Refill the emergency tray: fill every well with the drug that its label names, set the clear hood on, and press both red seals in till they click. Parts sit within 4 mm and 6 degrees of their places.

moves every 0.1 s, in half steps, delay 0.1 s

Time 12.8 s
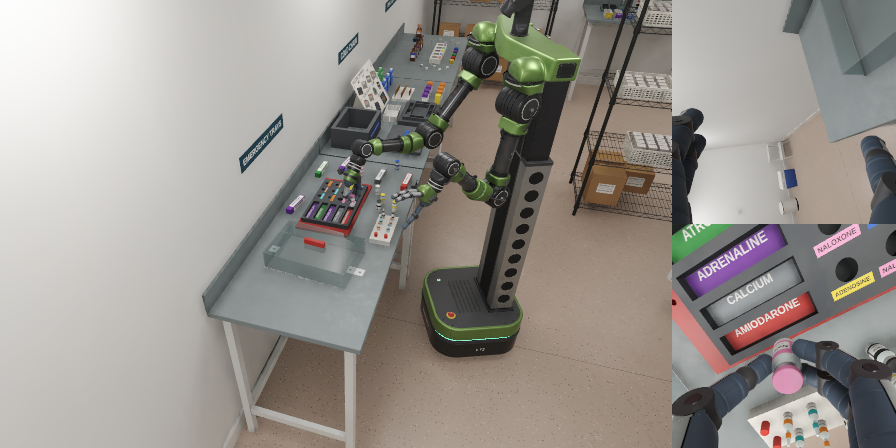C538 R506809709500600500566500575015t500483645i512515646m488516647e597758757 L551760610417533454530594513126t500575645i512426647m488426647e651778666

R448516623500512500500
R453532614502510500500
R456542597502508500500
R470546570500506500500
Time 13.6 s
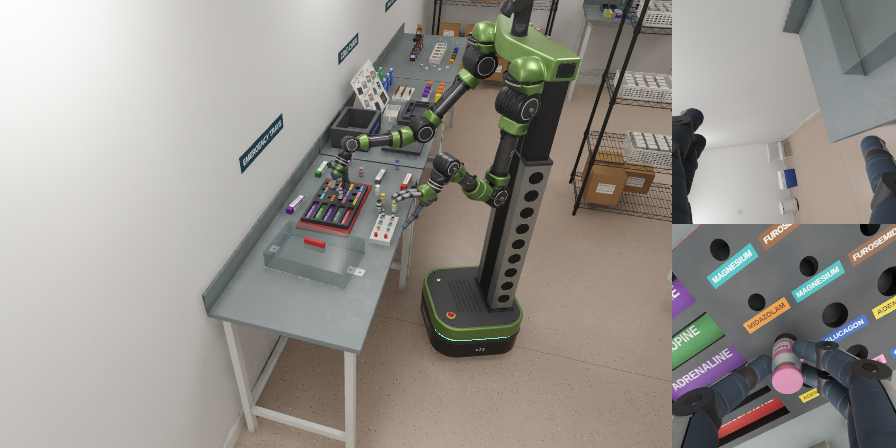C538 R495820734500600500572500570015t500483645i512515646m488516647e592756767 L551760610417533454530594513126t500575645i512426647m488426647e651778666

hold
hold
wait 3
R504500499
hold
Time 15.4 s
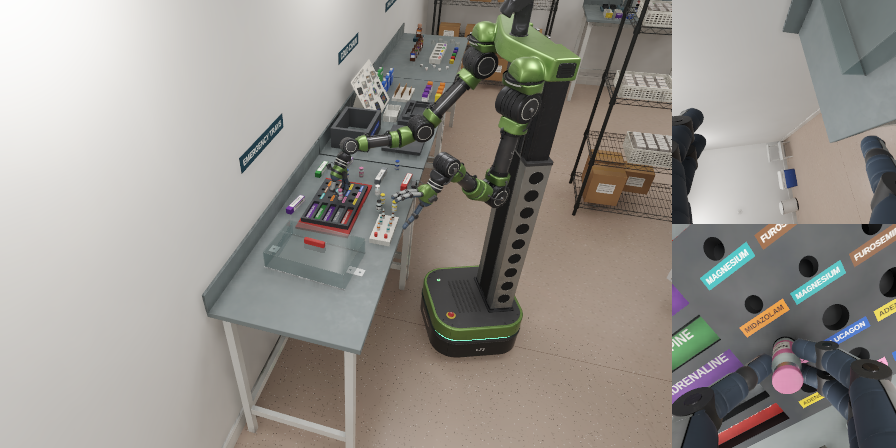C538 R495822734502600502572497570015t500483645i512515646m488516647e590755766 L551760610417533454530594513126t500575645i512426647m488426647e651778666

R504510501
R502512502
R502512502
R502510502
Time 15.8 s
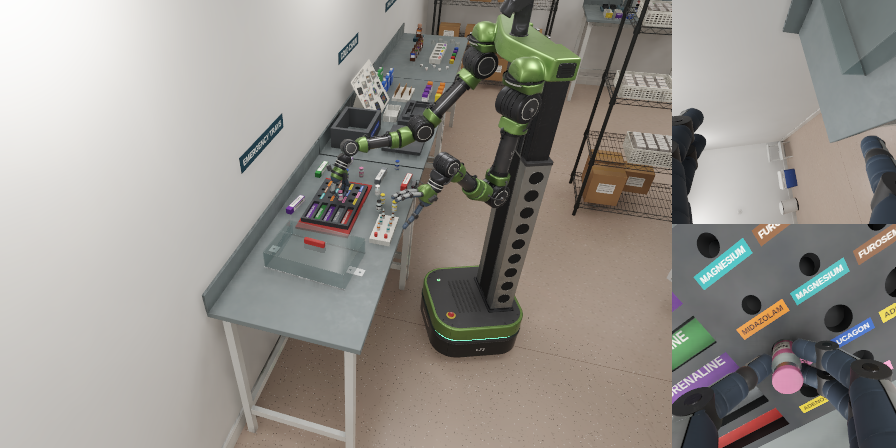C538 R495824734502600502572497570015t500483645i512515646m488516647e590755766 L551760610417533454530594513126t500575645i512426647m488426647e651778666

R502510502
R502508502
hold
hold
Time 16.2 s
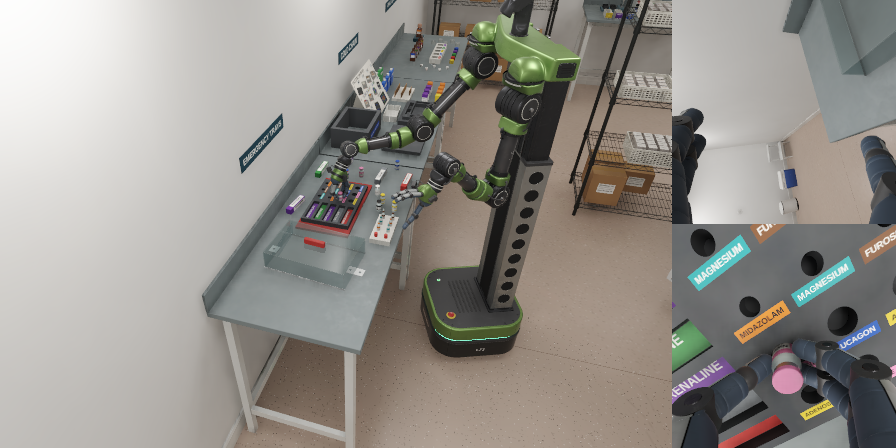C538 R495826734502600502572497570015t500484645i512515646m488516647e590754766 L551760610417533454530594513126t500575645i512426647m488426647e651778666

hold
Rt500504499i500497499m500496499
R502498502t500501500i500499500m500499500
R502496502t500498500i500502500m500502500
R502494502t500497500i500503500m500503500
R502482502t500496500i500504500m500504500
R504468501t500495500i500506500m500505500
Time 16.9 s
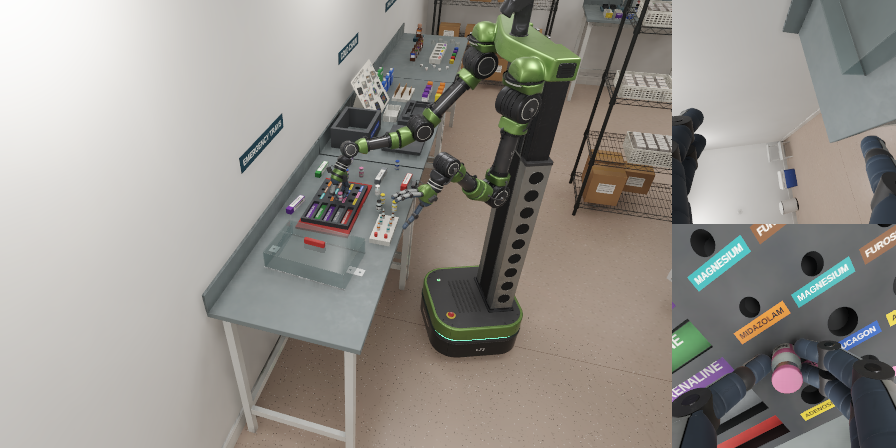C538 R495825734502600502572497570021t500480645i512518647m488519647e590755766 L551760610417533454530594513126t500575645i512426647m488426647e651778666

R508444501
R516424501i500503500
R545416502
R578426503
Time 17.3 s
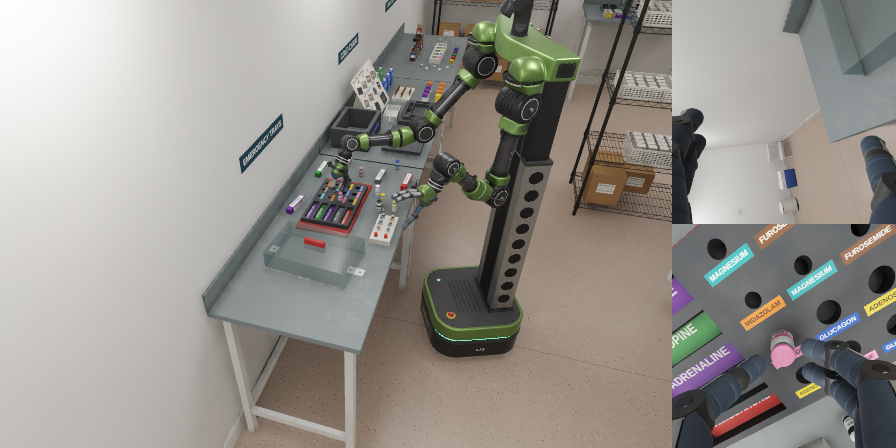C538 R497814734502600502572498570029t500476645i512522647m488523647e593758767 L551760610417533454530594513126t500575645i512426647m488426647e651778666

R608446504498500500500
R624464503
R631482504498500500500
R633496503
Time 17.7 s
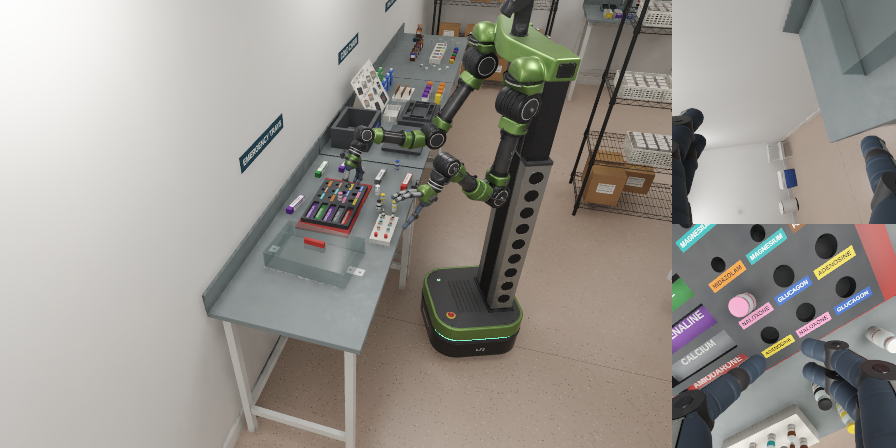C538 R516807734501600501572499570029t500476645i512522647m488523647e610769769 L551760610417533454530595513126t500575645i512426647m488426647e651778666

R631512504
R627524504498500500500
R612538505
R594548504
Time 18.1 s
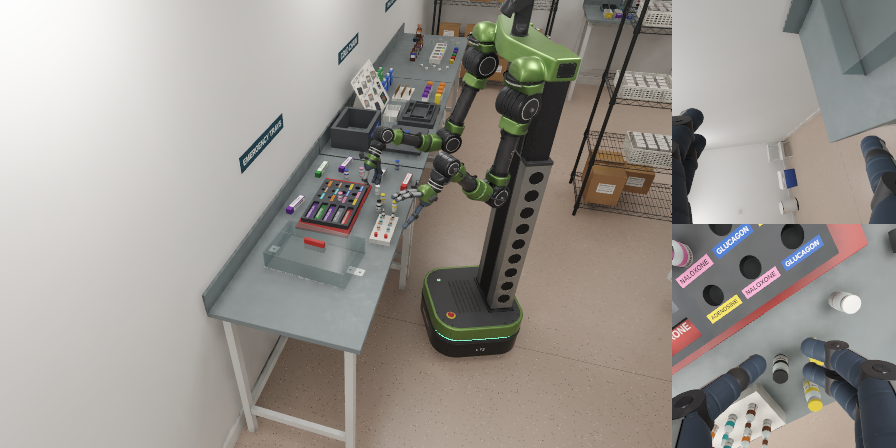C538 R537810735500600500572500570029t500476645i512522647m488523647e630776774 L551760610417533454530595513126t500575645i512426647m488426647e651778666

R563550503
R537546502
R516530501
hold
